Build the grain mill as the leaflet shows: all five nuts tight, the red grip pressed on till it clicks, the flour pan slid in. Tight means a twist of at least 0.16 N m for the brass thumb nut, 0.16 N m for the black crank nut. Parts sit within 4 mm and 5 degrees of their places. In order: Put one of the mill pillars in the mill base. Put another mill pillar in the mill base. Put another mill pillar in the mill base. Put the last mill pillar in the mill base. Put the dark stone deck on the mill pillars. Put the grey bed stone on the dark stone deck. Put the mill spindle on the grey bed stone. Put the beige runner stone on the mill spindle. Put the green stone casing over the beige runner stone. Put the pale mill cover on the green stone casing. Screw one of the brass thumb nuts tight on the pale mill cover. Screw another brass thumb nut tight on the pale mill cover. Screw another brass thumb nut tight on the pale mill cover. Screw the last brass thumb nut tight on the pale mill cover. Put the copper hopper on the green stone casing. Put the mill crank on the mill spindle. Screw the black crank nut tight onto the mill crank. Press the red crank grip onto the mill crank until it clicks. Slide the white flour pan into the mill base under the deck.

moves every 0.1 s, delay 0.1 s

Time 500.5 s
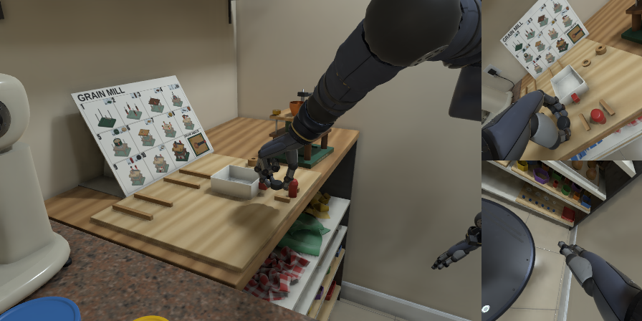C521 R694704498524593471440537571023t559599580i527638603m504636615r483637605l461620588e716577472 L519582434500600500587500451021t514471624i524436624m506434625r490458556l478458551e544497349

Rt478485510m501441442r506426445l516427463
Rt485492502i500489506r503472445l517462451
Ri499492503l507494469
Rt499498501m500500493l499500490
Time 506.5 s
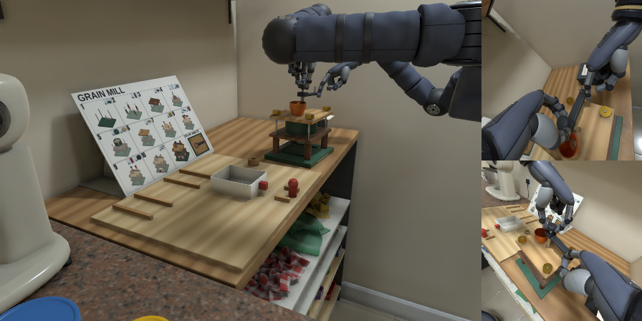C521 R582552545494594467401500517000t532578595i529610621m505540564r490537559l478537554e667558540 L550540530502600499526499404021t515470624i523436625m507434625r490457556l478458551e522503435

L502501502500486500500
hold
hold
hold
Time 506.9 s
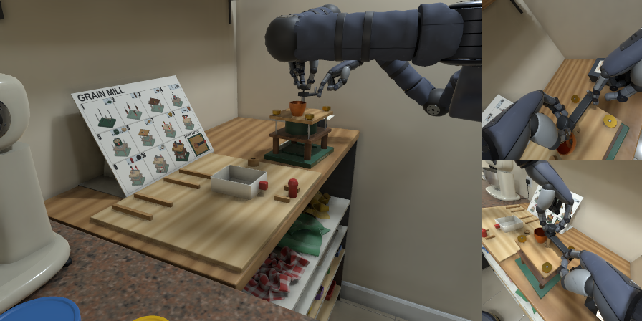C521 R582552545494594466401500517000t532578595i529610621m505540564r490537559l478537554e667558540 L551540531502600499551499414021t514470624i524436626m507433625r490457556l478458551e523503439

hold
hold
hold
hold
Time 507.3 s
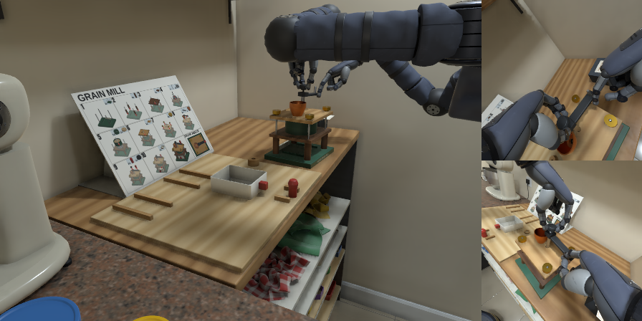C521 R582552545494594467401500517000t532578595i529610621m505540564r490537559l478537554e667558540 L551540531502600499551499414021t514470624i524436626m507433625r490457556l478458551e523503439

L500500499
hold
hold
L499501500500500501500t502483495i499507498m499511496
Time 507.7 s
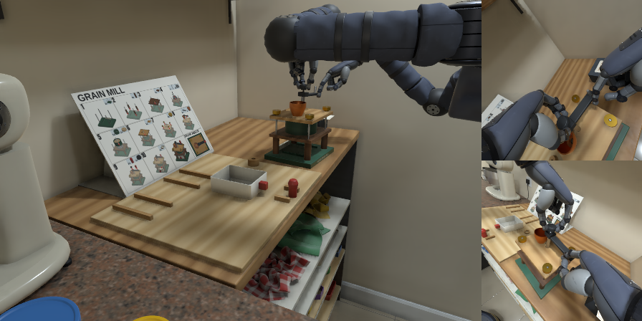C521 R582552545494594467401500517000t532578595i529610621m505540564r490537559l478537554e667558540 L551540530502600500551499414021t514470624i524436626m507433625r490457556l478458551e523503439

L498502500501504502500t502482494i498507497m499512495
L498501499500522502500m499511496e495500486
L499501499500541501500t502483495i499506498e493497479
L499500499500547500500t502481494i499507498m499512496
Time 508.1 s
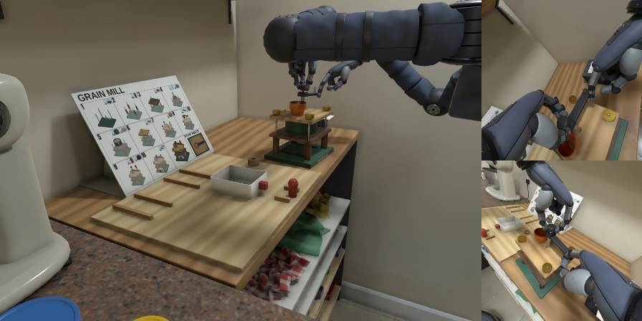C521 R582552545494594466401500517000t532578595i529610621m505540564r490537559l478537554e667557540 L550541530499600499530499405020t515470624i523436625m506433625r490457556l478458551e522503436

L499499499500546499500
L499498500500545499500
L500498501501546499500
L501499501501547499500t499481494i499508498
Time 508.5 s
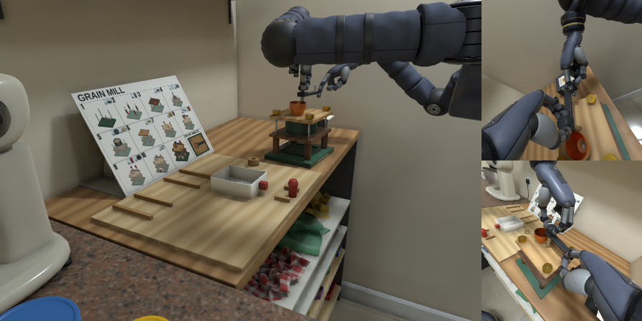C521 R582552545494594467401500517000t532578595i529610621m505540564r490537559l478537554e667557540 L550541530499600499462499407020t516470624i523436625m506434625r490457556l478458551e521505432

L500499500500550500500
L500499500500553501500
L501499500500555500500e521491546
L501500500500552500500t499486496i499505499m500508497
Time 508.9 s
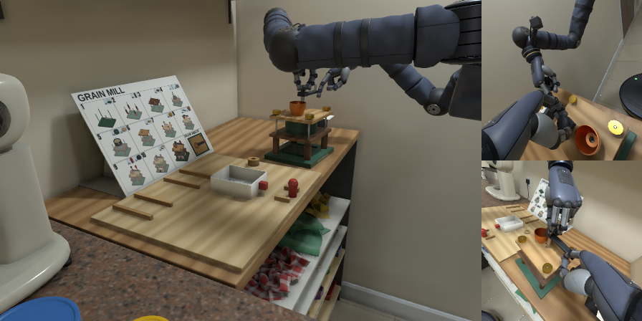C521 R582552545494594467401500517000t532578595i529610621m505540564r490537559l478537554e667557540 L550541530500600500414500450020t516470624i523436625m506434625r490457556l478458551e526508444

Ri500500501 L501498500500533500500t500495499i500502500m500503499
L501499500499512501500t500501500i500499500m500499500
Lt500502500i500498500m500498500
L499499498500500501500t500502500i500497500m500497500
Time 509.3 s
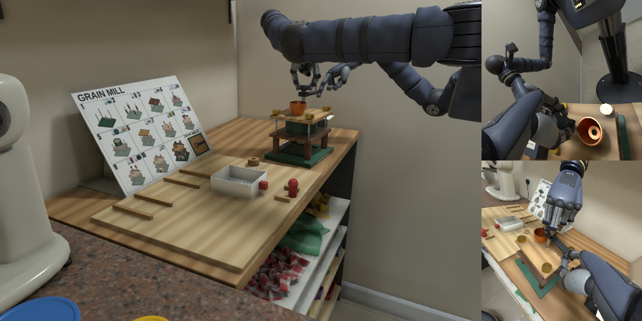C521 R582552545494594467401500517000t532578595i529610622m505540564r490537559l478537554e667558540 L550541531500600500400500498023t516472624i523435626m505433626r490457556l478458551e533505457

Ri500500499
L500500501
hold
L500500500500496500500m500501500
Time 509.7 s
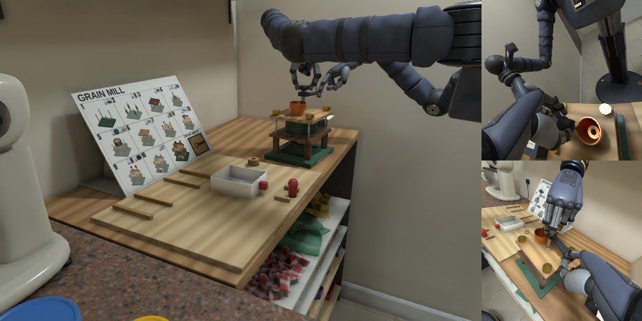C521 R582552545494594467401500517000t532578595i529609622m505540564r490537559l478537554e667558540 L550541530500600500400500498027t516473624i523432626m506430626r490457556l478458551e533505457

L500500499500477500500t500501500r500500501l500500501e486502479
L499500499500456500500
L499500498501447500500e475502452
L500500498501445500500r500501501l500501501
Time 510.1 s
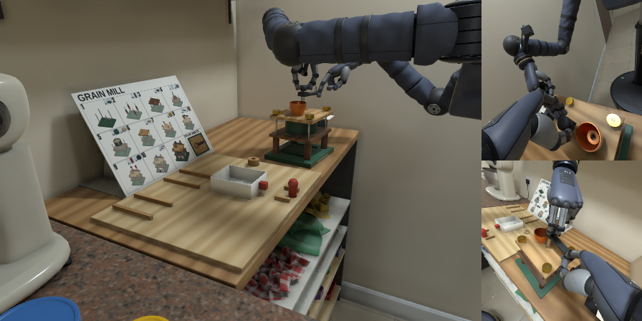C521 R582552545494594466401500517000t532578595i529610621m505540564r490537559l478537554e667557540 L550541531499600499410499455027t516474624i523432626m506431626r490457557l478458552e528506449

L501499500501449499500r500501502l500500501e485489463
L502499501501453499500t499501500r500502503l500500502
L501499500501455500500i500499500r500502503l500500502
L501499500501456500500m501500500r500502503l501502503e497492491
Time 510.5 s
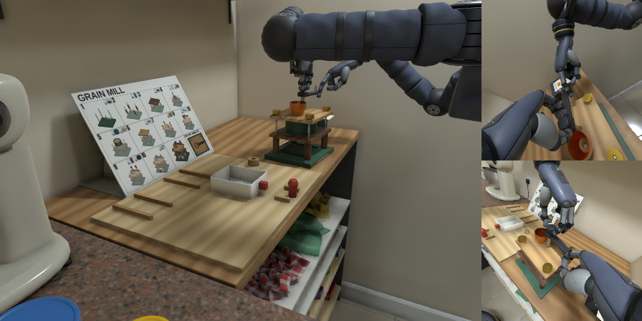C521 R582552545494594467401500517000t532578595i529610621m505540564r490537559l478537554e667558540 L550541530499600499465499407028t516474624i523432626m505431626r490459559l478459554e521502433

L500500499501456500500r500501503l501502503
L501500500500453500500l501501502
L501500501500451500500r500500502l500500502
L501500502500448500500r500500502
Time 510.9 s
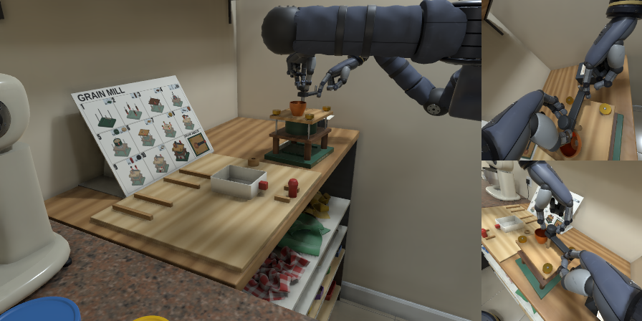C521 R582552545494594467401500517000t532578595i529610621m505540564r490537559l478537554e667557540 L550541530500600500532500405029t515475624i523431626m506431626r490461563l478460557e521498433

L500500501500445500500t500498500i500503500m500503500r500499503l501501503e517492540
L500500500500444500500t500496500i500505500m500506500
L500500500499448500500e524488542
L501500500499482501500t500498499i500502499m500502499e510484515
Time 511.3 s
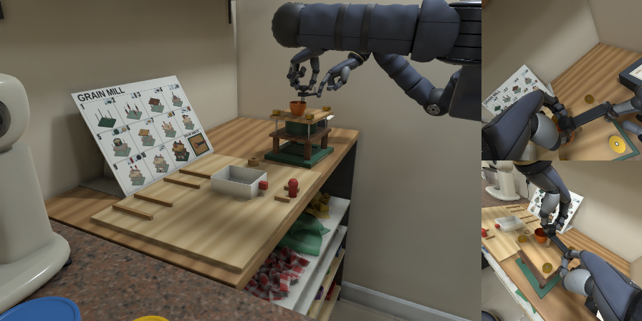C521 R582552545494594467401500517000t532578595i529610621m505540564r490537559l478537554e667558540 L550541530500600501586500448026t515474624i523434626m507433626r490460565l479461559e527496448

L501500499499525501500t501489497i500504498m499504497r500500499l500499499
L499500497499548500500t501481494i499508497m499508496r500500497l500500497
L498499497499554500500t502478493i499510497m499510496l501500497
L499499498500554500500r500500497l501500497
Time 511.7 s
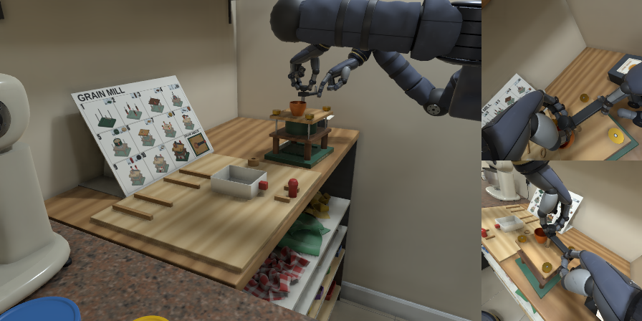C521 R582552545494594467401500517000t532578595i529610621m505540564r490537559l478537554e667558540 L550541530500600500569500428021t516471624i524435625m506435625r490460564l479461558e526493445

L500499500500551500500t501480494i498511497m500511496r500500497l501499497
L501499501500548499500t500481494
L501498501500546499500r500500497l500500498
L499498500500545499500m500510496r500499497l500500498
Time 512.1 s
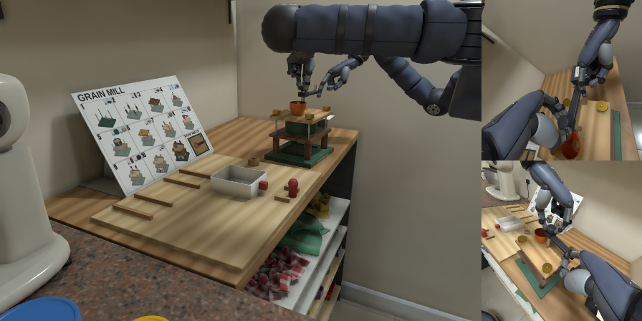C521 R582552545494594467401500517000t532578595i529610621m505540564r490537559l478537554e667557540 L550541530499600499502499400021t517471624i523436625m506435625r490460561l479460555e521498432

L499499500500545499500
L500499500501545499500e504508514
L501499500500547500500t499480494r500499498l500499498
L501499501500551500500
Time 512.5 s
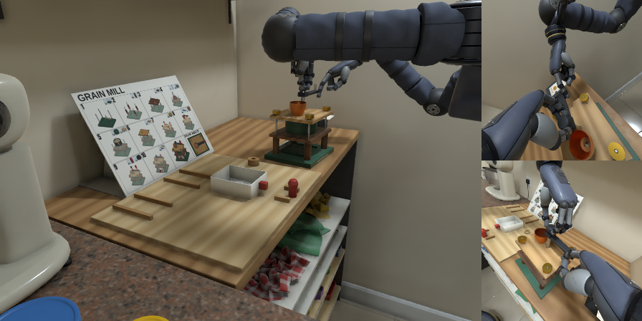C521 R582552545494594467401500517000t532578595i529610621m505540564r490537559l478537554e667557540 L550541530499600500439500421021t517471624i523436625m506435625r490459558l479460553e521502434

L501499501500554500500e519502543
L500499500500556500500i499510497r499499499l500499499
Ri500500501 L500499500500544500500t500490497i500505499m500505498r500499500
L501499500500521500500t501500500i499500500m500501500r500500501l500500501
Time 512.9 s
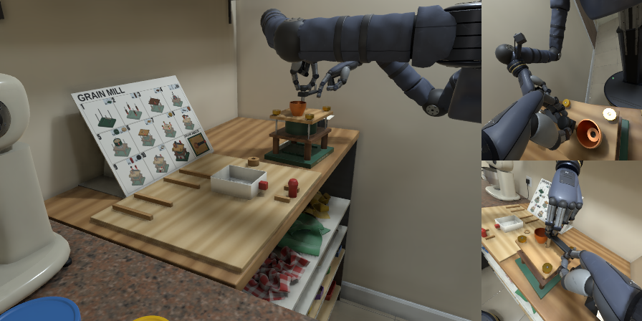C521 R582552545494594467401500517000t532578595i529610621m505540564r490537559l478537554e667558540 L550541530500600501401500487021t516471624i523436625m506435625r490458556l478459551e529504452

Lt500502500i500498500m500499500r500501501l500501501
L500499498t500502500i500497500m500497500
Ri500500499 Lt500501500i500498500
hold
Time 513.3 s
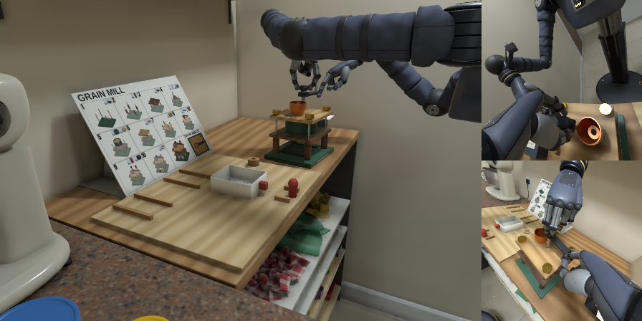C521 R582552545494594467401500517000t532578595i529610622m505540564r490537559l478537554e666558540 L550541530500600501400500497026t516474624i524433625m506432625r490459557l478459552e532503457

L500500501499488500500
L500500500499466500500e481501470
L499500498500450500500
L499500497501445500500
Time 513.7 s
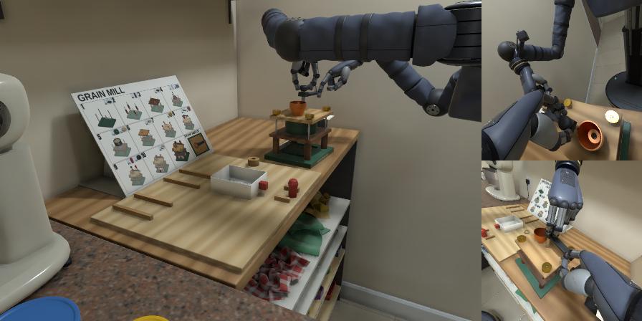C521 R582552546494594466401500517000t532578595i529610621m505540564r490537559l478537554e667558540 L550541531499600499406499465027t516474624i523433625m506432625r490459557l478459552e529504451

L500500498501447500500e483492459
L501499500501451500500r500500501l501500501
L502499502501455500500t499500500i500499500r500500503l501501504
L501500501501457500500
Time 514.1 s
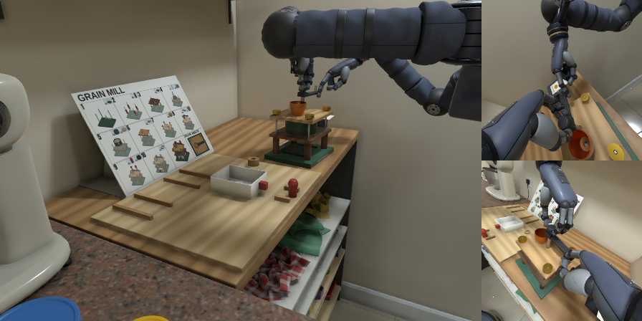C521 R582552545494594467401500517000t532578595i529610621m505540564r490537559l478537554e667557540 L550541530499600499457499410027t516474624i523432625m506431625r490459558l478460552e521500434

L500500499501457500500r500500503l500501502e499494496
L500500499501456499500t500501500r500501503l500500502e502503507
L500500500500454499500r500501503
L501500501500452500500m501500500r500501503
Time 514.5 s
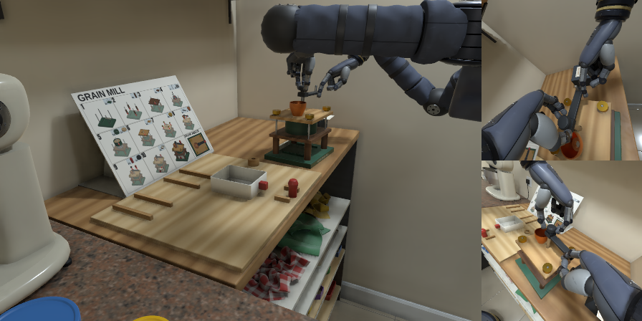C521 R582552545494594467401500517000t532578595i529610621m505540564r490537559l478537554e667558540 L550541530500600500520500402028t515475624i523432625m506431625r490459562l478461556e521498432

L501500501500448501500r500500502l500500502
L501499501500445500500t500495500i501505500m500505500r500500503l501500503
L500500501499444500500m500505500e523492545
L500500500499455501500e522484537
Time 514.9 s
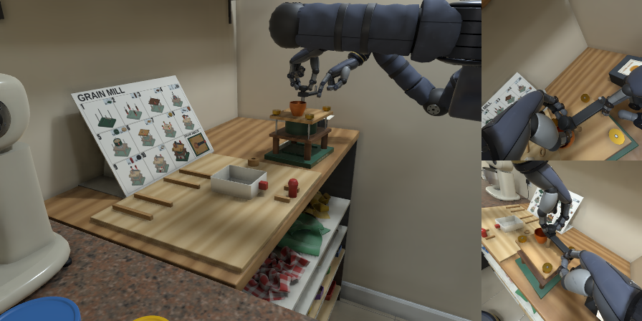C521 R582552545494594467401500517000t532578595i529610621m505540564r490537559l478537554e667557540 L550541530501600501583500445025t515474624i524434625m506433626r490460565l479461559e526496445

L500500500499495501500t500495499m500502499
L500500499499534500500t501486496i499505498m500506497r500500497l500500498
L499500496499552500500t502479493i498509497m499510496
L499500496499555500500r500500497l500500497
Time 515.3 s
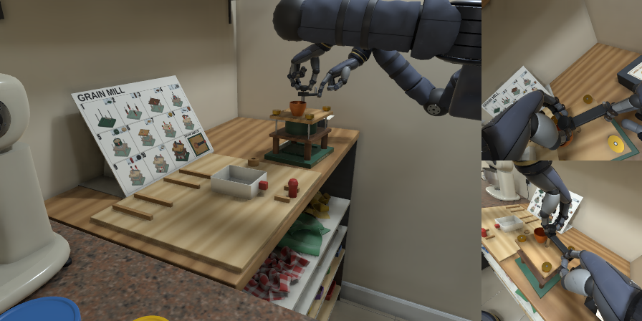C521 R582552545494594466401500517000t532578595i529610621m505540564r490537559l478537554e667557540 L550541531500600500579500438022t516472624i524435625m506434625r490460565l479460559e528493448

L500499499500553500500i498509497m500510496r500500497l501500497
L501499501500550500500t500481494i498510497m500510496r500500497
L501499501500547500500r500500497l501500498
Re500501500 L500498500500545499500r500500497l500500498e497507490
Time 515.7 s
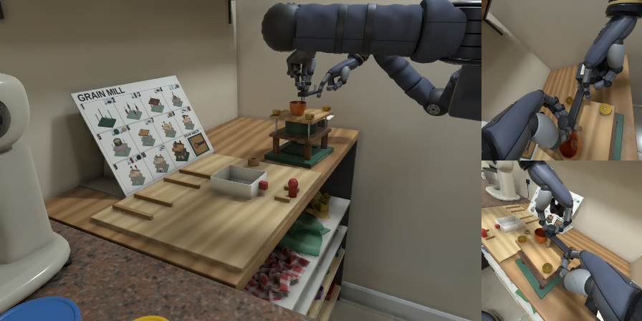C521 R582552545494594467401500517000t532578595i529610621m505540564r490537559l478537554e667557540 L550541530499600499514499401021t517471624i523436625m506435625r490460561l479460555e521497434

L499499499500544499500
L499499500501544499500i499509497r500499497l500500498
L500499501500544499500e505509517
L500499501500547500500
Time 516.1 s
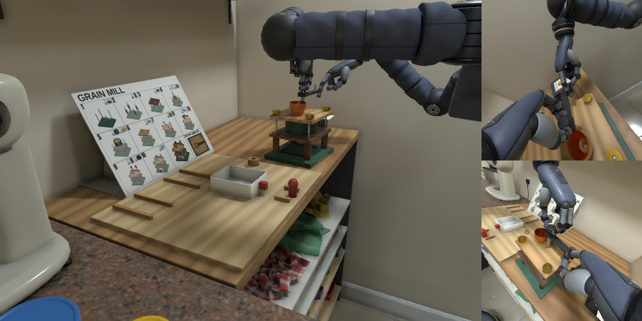C521 R582552545494594467401500517000t532578595i529610621m505540564r490537559l478537554e667558540 L550541530499600500451500413020t517471624i523436625m506435625r491460558l479460553e521501433

L501499500500550500500t499481493r499499499l500499499
L501499500500553500500e519501543
L501499500500555500500
L501498500500541500500r500499499l500499499
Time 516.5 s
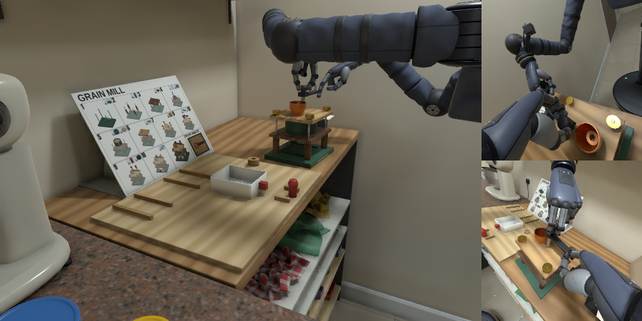C521 R582552545494594467401500517000t532578595i529610621m505540564r490537559l478537554e667558540 L550541530500600500408500461020t516471624i524436625m506435625r490459557l479460552e526504447

Ri499501501 L501498500499519500500
Lt499484496i499507498m500509497r500499499l500499499
Lt499487496i499506498m500508497r500498499
Ri500499500 Lt499488497m500507497
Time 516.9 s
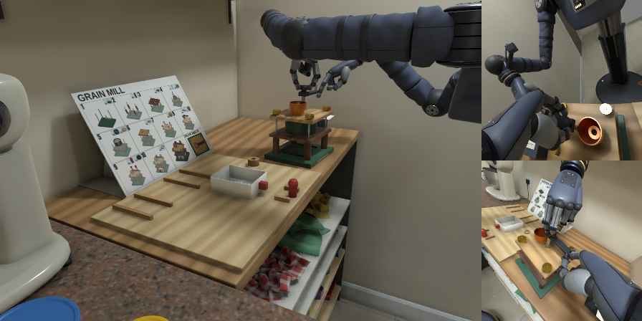C521 R582552545494594467401500517000t532578595i528611622m505540564r490537559l478537554e666558540 L550541530500600500400500498021t515471624i524436625m506434625r490458556l478458551e533503457

hold
Li499505499
Lt500494499i500502500m500503499
Lt500499500i500499500m500499500
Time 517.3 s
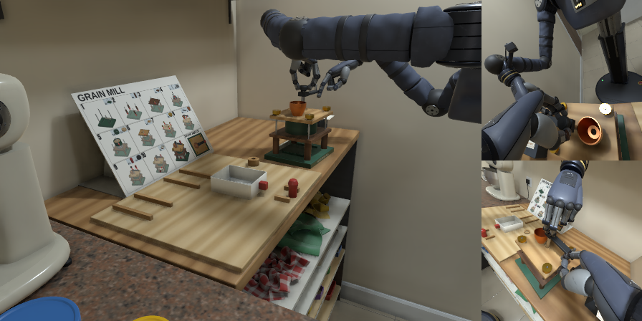C521 R582552545494594467401500517000t532578595i528609622m505540564r490537559l478537554e666558540 L550541530500600500400500497021t515472624i523436625m506435625r490456556l478458551e533503457

Lt500501500i500498500m500498500
Lt500502500i500498500m500498500
hold
hold
L500500500500486500500
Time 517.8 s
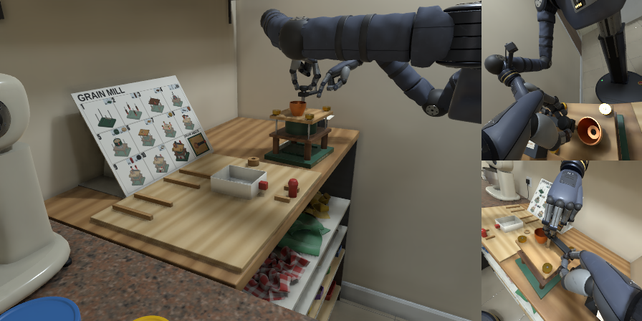C521 R582552545494594467401500517000t532578595i528610622m505540564r490537559l478537554e666558540 L550541530500600500400500497027t515474624i524433625m506432625r490456556l478458551e533503457

L500501500500463500500
L499500499501449500500e474503453
L499499498501445500500
L500499498501447500500e483490458
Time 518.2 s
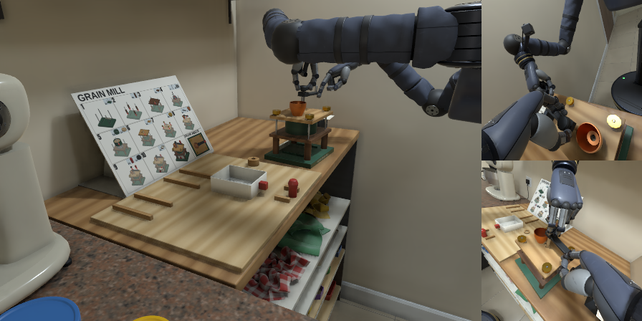C521 R582552545494594466401500517000t532578595i528610622m505540564r490537559l478537554e666558540 L550541531499600499411499454027t515474624i524433625m506432625r490456556l478458551e526504445

L501499500501451499500
L501500501501455499500
L501500500501457500500
L500500500501457500500e500491498
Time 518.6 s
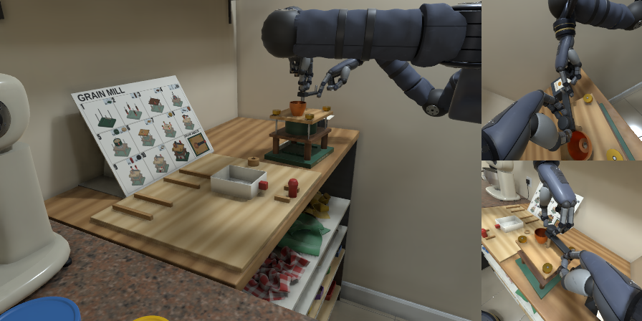C521 R582552545494594467401500517000t532578595i528610622m505540564r490537559l478537554e666558540 L550541530500600499466499406027t515474624i524433625m506432625r490456556l478458551e521499432

L500499500500456500500e502502508
L501500500500454500500
L501500501500451500500
L500500501500448500500e514491535
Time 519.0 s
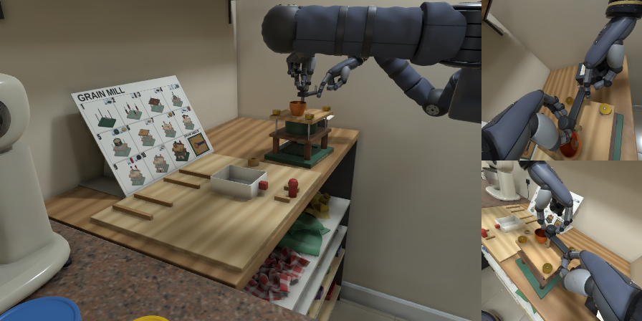C521 R582552545494594467401500517000t532578595i528610622m505540564r490537559l478537554e666558540 L550541530500600500522500402027t515474624i524433625m506432625r490456556l478458551e521498434

L500500501500445500500t500495500i500504500m501505500r500503511l501503509
L500500500500444500500t501493499i500503500m501503499r500503510l501503508e523492544
L501500500499458501500t501485496i499506498m500507497r500502506l501501505e520486533
L500499500499499501500t502477493i498509497m499510496r500500497l500499498e503486502
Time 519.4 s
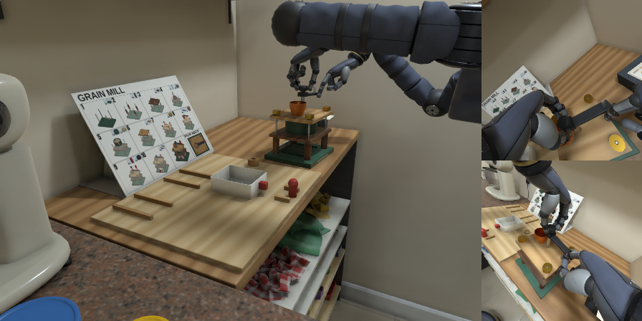C521 R582552545494594467401500517000t532578595i528610622m505540564r490537559l478537554e666558540 L550541530501600501590500455024t515473624i524435625m506433626r490459563l479461557e529495450

L500499499499537500500t502479493m499510496r500500497l501500497e484499471
L499499496499553500500t502479493i499510497m500511496r500500497l501500498
L498499496499555500500r500500497l500499498
Ri500500499 L499499499500552500500t501480493l500500498
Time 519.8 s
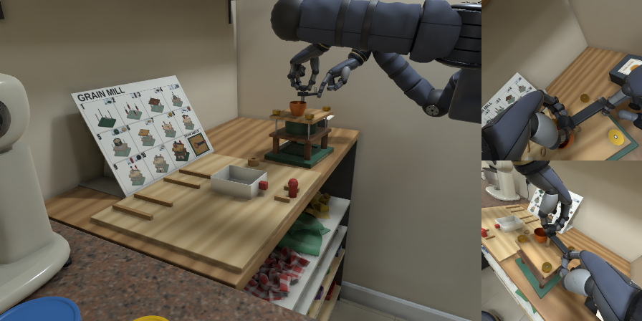C521 R582552545494594466401500517000t532578595i528610622m505540564r490537559l478537554e666558540 L550541531500600500577500437021t516470624i523435625m506434625r490460562l479461556e525493443

L501499501500550500500t500480493r500499497l500500498
Ri500501499 L501499501500547500500r500499497l500499498e494508482
L500499500501545499500
L499498499501544499500
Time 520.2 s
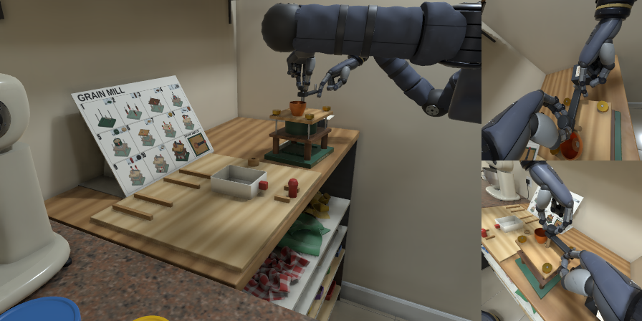C521 R582552545494594466401500517000t532578595i528609621m505540564r490537559l478537554e666558540 L550541530499600499504499400020t516470624i524435625m506434625r490459558l479460553e521497432

L499499500500544499500r499499499l500499499
Ri501501500 L500499501500544499500e505509518
L501499501500548500500
L501498501500553500500
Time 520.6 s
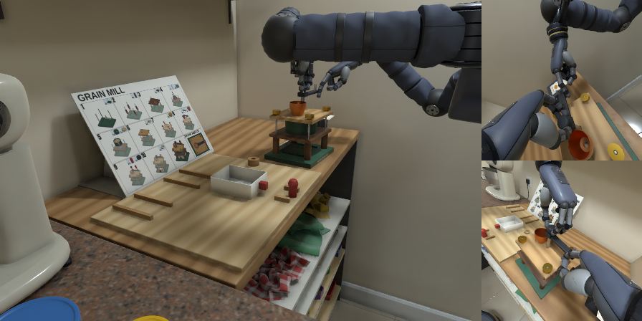C521 R582552545494594467401500517000t532578595i529610621m505540564r490537559l478537554e666558540 L550541530500600500442499418020t516470624i524435625m506434625r490458556l478458551e522502435

L501500500500555500500e521502546
L501500500500554500500t499483495i498509498m500509497r500499499
Ri499500500 L501499500500537500500t500493498i499504499m500504499r500499500
L501499500500515500500t500501500i500499500m500499500r500501500
